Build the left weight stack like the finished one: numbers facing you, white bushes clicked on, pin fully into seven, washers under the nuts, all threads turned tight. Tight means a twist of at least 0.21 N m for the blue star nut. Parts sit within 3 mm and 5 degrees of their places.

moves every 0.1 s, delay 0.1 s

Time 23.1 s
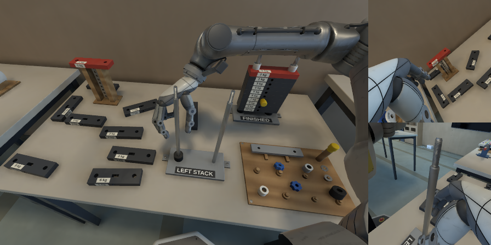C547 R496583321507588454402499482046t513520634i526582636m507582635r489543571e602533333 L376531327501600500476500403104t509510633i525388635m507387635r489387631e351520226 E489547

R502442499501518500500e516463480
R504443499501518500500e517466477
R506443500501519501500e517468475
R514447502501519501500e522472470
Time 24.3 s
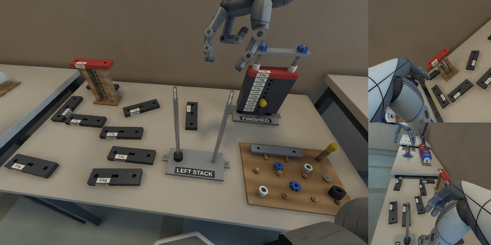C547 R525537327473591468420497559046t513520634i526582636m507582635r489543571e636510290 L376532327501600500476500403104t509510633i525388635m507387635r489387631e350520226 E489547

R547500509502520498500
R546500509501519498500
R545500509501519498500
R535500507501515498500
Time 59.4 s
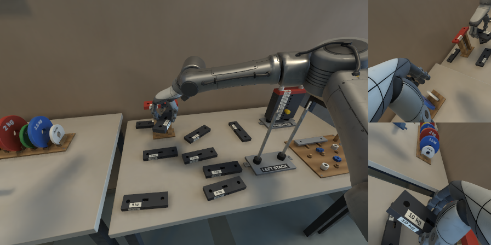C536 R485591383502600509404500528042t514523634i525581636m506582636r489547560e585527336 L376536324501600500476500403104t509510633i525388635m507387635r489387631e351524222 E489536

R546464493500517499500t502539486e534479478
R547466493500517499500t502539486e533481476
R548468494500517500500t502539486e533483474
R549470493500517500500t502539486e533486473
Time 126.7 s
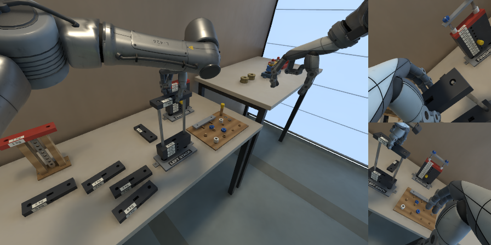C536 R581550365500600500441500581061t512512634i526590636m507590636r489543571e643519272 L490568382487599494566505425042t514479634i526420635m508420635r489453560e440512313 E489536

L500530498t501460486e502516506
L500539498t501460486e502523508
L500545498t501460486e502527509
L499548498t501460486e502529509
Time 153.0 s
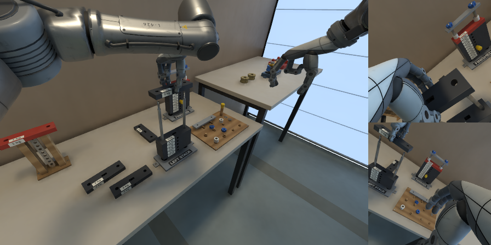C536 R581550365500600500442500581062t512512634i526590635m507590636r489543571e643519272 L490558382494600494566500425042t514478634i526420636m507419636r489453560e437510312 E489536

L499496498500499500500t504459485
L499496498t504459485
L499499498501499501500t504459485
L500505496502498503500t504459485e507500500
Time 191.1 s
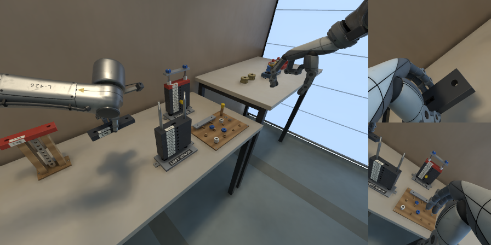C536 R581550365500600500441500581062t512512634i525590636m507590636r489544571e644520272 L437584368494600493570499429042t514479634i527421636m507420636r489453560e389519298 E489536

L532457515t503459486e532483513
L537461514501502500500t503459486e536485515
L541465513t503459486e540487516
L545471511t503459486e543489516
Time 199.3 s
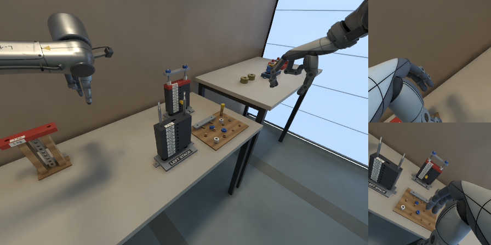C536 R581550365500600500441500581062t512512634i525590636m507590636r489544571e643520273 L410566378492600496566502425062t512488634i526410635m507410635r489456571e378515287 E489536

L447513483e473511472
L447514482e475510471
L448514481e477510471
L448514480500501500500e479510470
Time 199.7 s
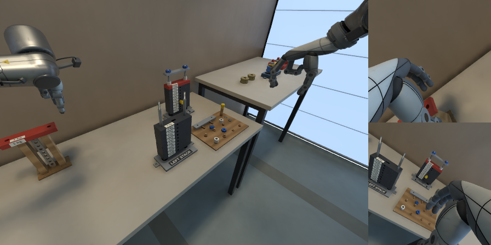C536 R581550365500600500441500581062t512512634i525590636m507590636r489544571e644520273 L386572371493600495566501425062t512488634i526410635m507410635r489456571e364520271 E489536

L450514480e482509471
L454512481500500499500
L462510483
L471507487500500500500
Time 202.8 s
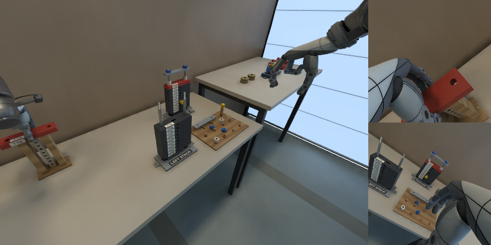C536 R581550365500600500441500581062t512512634i525590636m507590636r489544571e644520273 L360594361493600494566500425048t513482634i526418635m507418635r489456571e355529259 E489536

Lt501483497i499507499m500506498r500500498
Lt503466491i498514497m500513496r500500497
L500497498t505457485i498520495m499519493r500500497
L500491499t504459486r500500497
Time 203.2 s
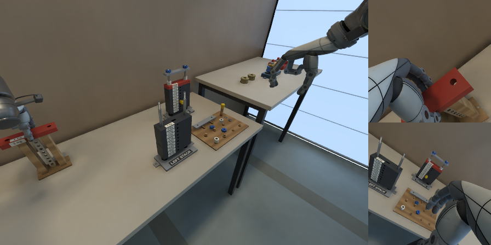C536 R581550365500600500441500581062t512512634i525590636m507590636r489544571e644520273 L360594361493600494566500425044t514479634i525419635m507419635r489456568e355529258 E489536

L500483499t504458485i498523494m499521493r500500497
L500473499t504458485r500500497
L501465499t504458485r500499497
L502452499t504458485r500499497
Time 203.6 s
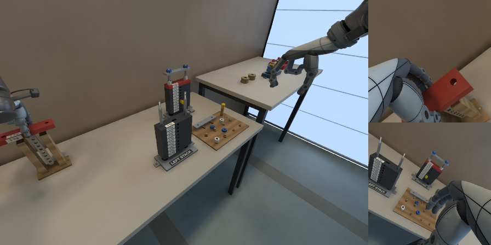C536 R581550365500600500441500581062t512512634i525590636m507590636r489544571e644520272 L360589360494600494566499425044t514479634i526419635m506419635r489456565e356527257 E489536

L502444499t504458485r500499497e506482501
L501441499t504458485r500499497e507480501
L501441499t504458485e508481503
L503440500t504458485r500499499e509482506
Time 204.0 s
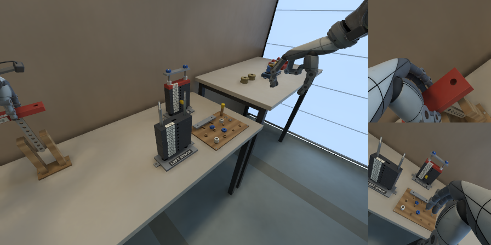C536 R581550365500600500441500581062t512512634i525590636m507590636r489544571e644520272 L360568361494600494566500425044t514479634i526419635m506419635r489455561e357521256 E489536

L506441501t504458485r500499499e511482509
L515444505t504458485e514482515
L525450509t504458485e518481521
L538463514t504458485e520485527
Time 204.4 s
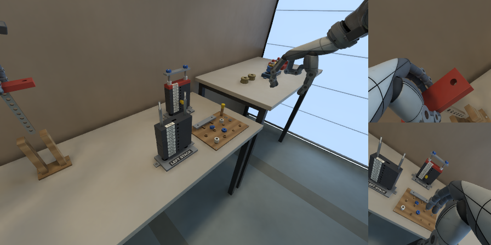C536 R581550365500600500441500581062t512512634i525590636m507590636r489544571e644520273 L364547362494600494566499425044t514479634i526419635m506419635r489454560e361513259 E489536

L547476518t504458485e522488531
L551489521t504458485e524491534
L551495521t504458485e525493533
L551497520t504458485e527495533
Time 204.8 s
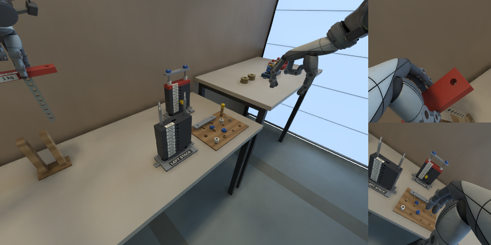C536 R581550365500600500441500581062t512512634i525590636m507590636r489544571e644520272 L385540372493600494566500425044t514479634i526419635m506419635r489454560e372507273 E489536

L551497519t504458485e529495533
L552497518t504458485e530496532
L553497516t504458485e531496530
L553497512t503458485e532496528
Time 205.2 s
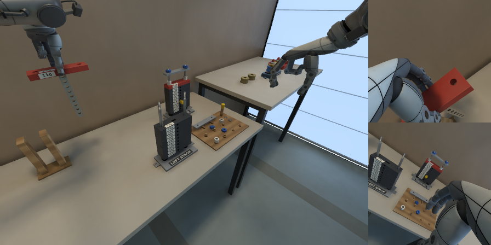C536 R581550365500600500441500581062t512512634i525590636m507590636r489544571e644520272 L406541380493600494566500425044t514479634i526419635m506419635r489454560e383506285 E489536

L553497509t503458485e532496524
L554497505t503458485i498522495e533496523
L554497502t503458485e533496521
L554497499t503458485e533496519
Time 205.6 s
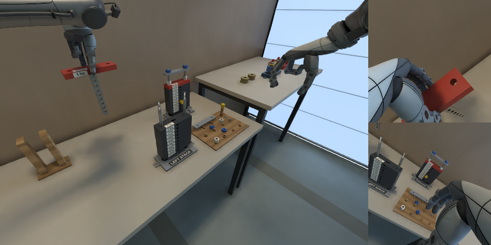C536 R581550364500600500441500581062t512512634i525590636m507590636r489544571e644520272 L429542383493600494566500425044t514479634i526419636m506419635r489454560e396503294 E489536

L554497497t503458485e535496518
L554497496t503458485e537496517
L554496496t503458485e538497516
L554496496t503458485e539498514
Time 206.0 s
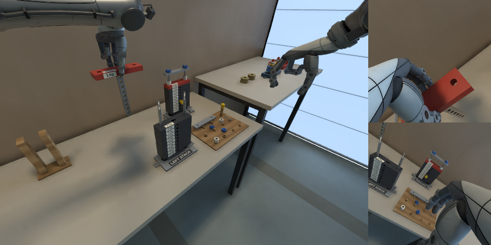C536 R581550364500600500441500581062t512512634i525590636m507590636r489544571e643520272 L449542383493600494566500425044t514479634i526419636m506419635r489454560e406502299 E489536

L554497495t503458485e542499514
L554497495t503458485e544499512
L553497496t503458485e545500510
L550497496t503458485e544502509
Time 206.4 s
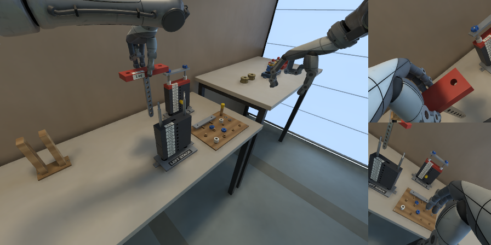C536 R581550364500600500441500581062t512512634i525590636m507590636r489544571e643520272 L472543382493600494566500425044t514479634i526420636m506419635r489454560e422501304 E489536

L545496496t503458485e541504507
L534496496t503458485e533503504
L522496497t503458485e524502502
L510495498t503458485e514501500
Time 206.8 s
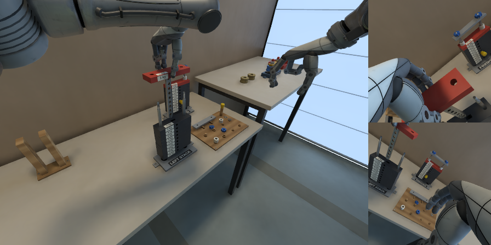C536 R581550364500600500441500581062t512512634i525590636m507590636r489544571e643520272 L489544381493600494566500425044t514479634i526420636m506419635r489454560e438502307 E489536

Lt503458485e507501500
Lt503458485
Lt503458485
Lt503458485
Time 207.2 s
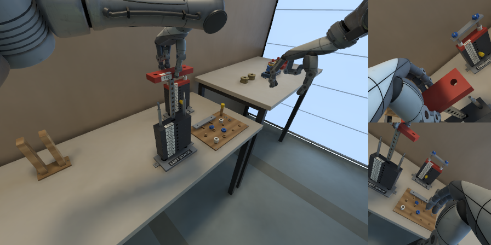C536 R580550364500600500441500581062t512512634i525590636m507590636r489544571e643520272 L490544381493600494566500425044t514479634i526420636m506419635r489454560e441502307 E489536

Lt503458485
L499494497t503458485
L498494496t503458485
Lt503458485
Lt503458485
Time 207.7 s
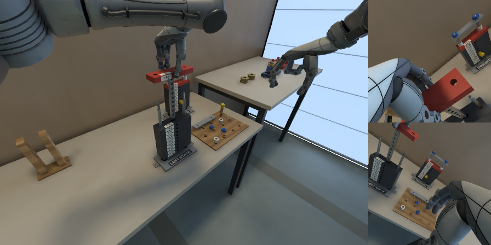C536 R581550364500600500441500581062t512512634i525590636m507590636r489544571e643520272 L490544381493600494566500425044t514479634i526420636m506419635r489454560e440501307 E489536

Lt503458485m500521493
Lt503458485
L499497498t503458485
L499501498501500499500t503458485i497522494
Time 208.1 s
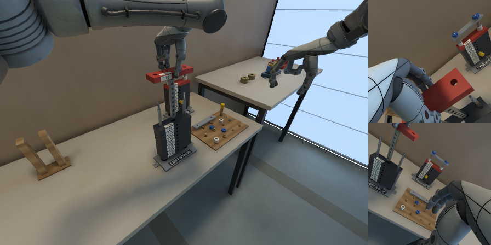C536 R581550364500600500441500581062t512512634i525590636m507590636r489544571e643520272 L490544381493600494566500425044t514479634i526420636m508419635r489454560e440501307 E489536

L499505498t503458485
L499506498t503458485
L499505498t503458485
L499504498t503458485
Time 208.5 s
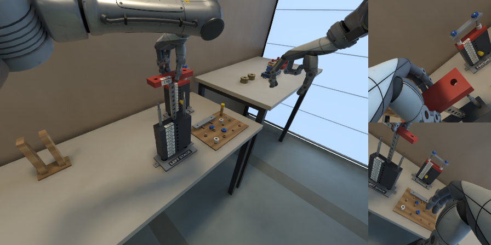C536 R581550364500600500441500581062t512512634i525590636m507590636r489544571e643520272 L490548381494600495566500425044t514479634i526420636m508419635r489454560e439503308 E489536

L499501498t503458485
L499498497t503458485
Lt503458485
Lt503458485
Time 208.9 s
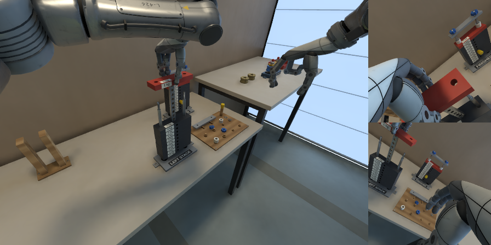C536 R581550364500600500441500581062t512512634i525590636m507590636r489544571e643520272 L490550381494600495566500425044t514479634i526420636m508419635r489454560e438504309 E489536

Lt503458485
L500499498t503458485
L500508498t503458485
L499517498t503458485e500509504
L499524498t503458485e499513506
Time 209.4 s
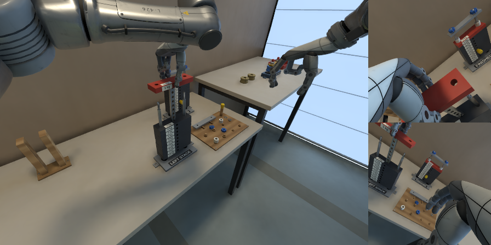C536 R581550364500600500441500581062t512512634i525590636m507590636r489544571e643520272 L490553381494600495566500425044t514479634i526420636m508419635r489454560e438505309 E489536

L499525498t503458485e499514506
L499521498t503458485e500512506
L499517498t503458485e500510505
L499515498t503458485e500510504
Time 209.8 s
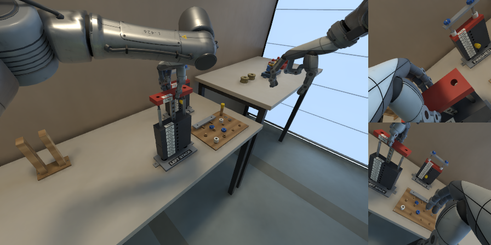C536 R581550364500600500441500581062t512512634i525590636m507590636r489544571e643520272 L490564381494600495566500425044t514479634i526420636m508419635r489454560e436510311 E489536

L499514498t503458485e501510504
L499515498t503458485e501511504
L499519498t503458485e501513505
L500526498t503458485e501516506
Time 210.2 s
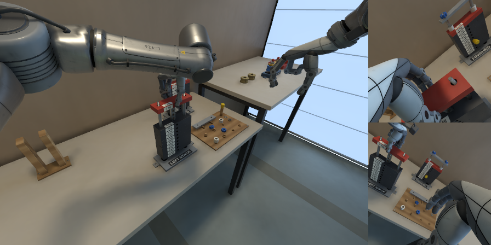C536 R581550364500600500441500581062t512512634i525590636m507590636r489544571e643520272 L490572381494600495566500425044t514479634i526419636m508419635r489454560e435513313 E489536

L500529498t503458485e500517506
L500528497t503458485e501517506
L500522497t503458485i498522494e502515505
L500515498t503458485e501511503
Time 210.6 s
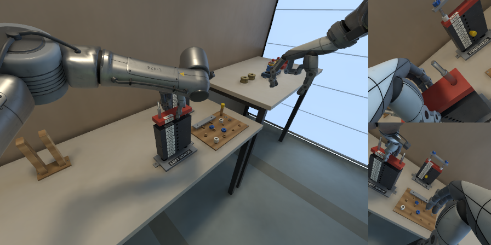C536 R581550364500600500441500581062t512512634i525590636m507590636r489544571e643520272 L490586381494600494566500425044t514479634i526419636m508419635r489454560e435520315 E489536

L500507498t503458485e502507502
Lt503458485e502503501
Lt503458485
Lt503458485
Lt503458485m498521492
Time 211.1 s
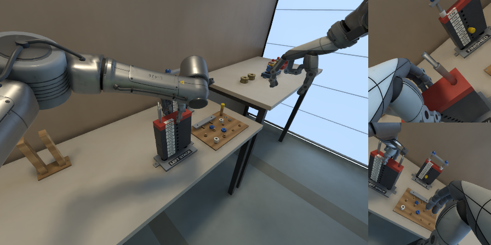C536 R581550365500600500441500581062t512512634i525590636m507590636r489544571e643520272 L490590381494600495566500425043t514479634i526419636m507419635r489454560e435523316 E489536

Ri500501500m500499500 Lt503458485
Rt499495501i498507501m499487495 Lt503458485
Rt498487501i495515501m498468478 Lt503458485
Rt497482500i493518499m499463459 Lt503458485
Rt497484498i493514497m501474458 Lt503458485
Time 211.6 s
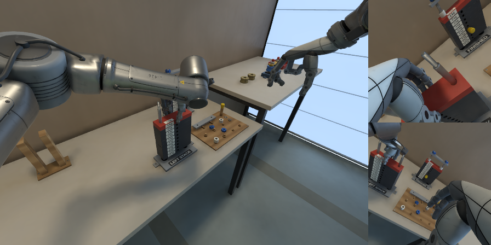C536 R581550364500600500441500581065t511502635i522602637m505564620r489544571e643520272 L490590381494600495566500425043t514479634i526419636m506419635r489454560e435523316 E489536

Ri496507498m501490474 Lt503458485
Rm501497490 Lt503458485
Rm500500494 Lt503458485
Rm500501495 Lt503458485
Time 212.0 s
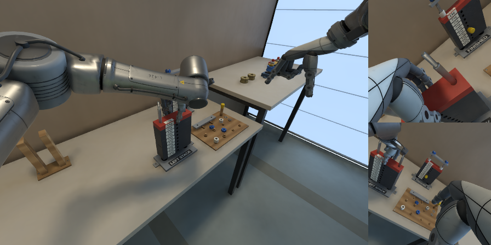C536 R581550364500600500441500581074t509490633i517613634m507546584r489544571e643520272 L490590381494600495566500425043t514479634i526419636m506419635r489454560e435523316 E489536

Rt501505501i500496501 L499500498t501478495i499511498m500511497
Rt502509501i500493501 Lt500501500i500501500m500501500
Rt502511501i500491501 Li500499500m500499500
Rt502510500i500491500
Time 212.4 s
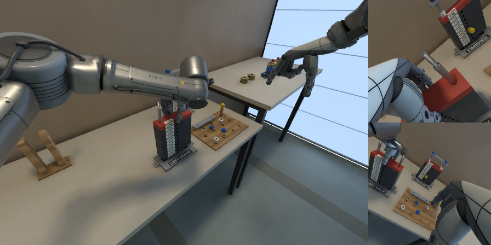C536 R581550365500600500441500581064t510497634i517606635m506547580r489544571e643520273 L490590382494600495566500425047t513481634i526418636m507418636r489454560e435523317 E489536

Rt502510500i500490500 Lt500500499i500499500m499500500
Rt502510500i500490500 Lm500499500
Rt502510500i500490500 L499499498t499504500i500496500m500496500r500500501
Rt502510500i500490500 Lt499509500i500492499m500492499r500502505
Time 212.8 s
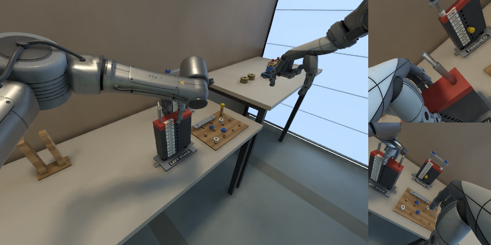C536 R581550365500600500441500581044t512510634i517593636m506547580r489544571e643520273 L490590381494600495566500425049t513482633i526416636m506416636r489454560e435523317 E489536

Rt502509500i500490500 Lt499508500i500492499m500492499r500503507
Rt501509500i499490500 Lt499503500i500496500m500496500r500502507
Ri500495500 Li500501500m501500500r500501506
Rt500501500i500496500 Lm501502500
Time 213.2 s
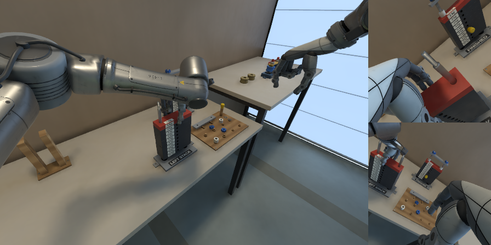C536 R581550365500600500441500581026t514522634i516581636m506547580r489544571e643520273 L490590381494600495566500425065t512489634i526408635m506408635r489457568e435523317 E489536

Rt500501500 Lt500499500
Rt500507498i501490498m500500499 Lr500500501
Rt500501500i500499500m500499500
hold
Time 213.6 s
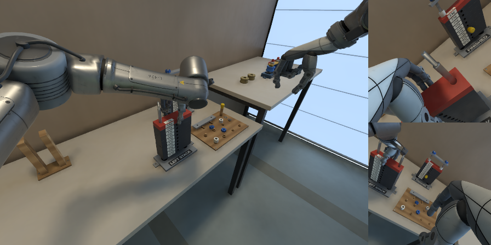C536 R581550365500600500441500581018t515526633i517574635m506547580r489544571e643520273 L490590381494600495566500425062t512488634i526410635m507410635r489457571e435523317 E489536

R497503501m500500501
R494511505499499501500
R489522511498498502500
R483532516498497503500
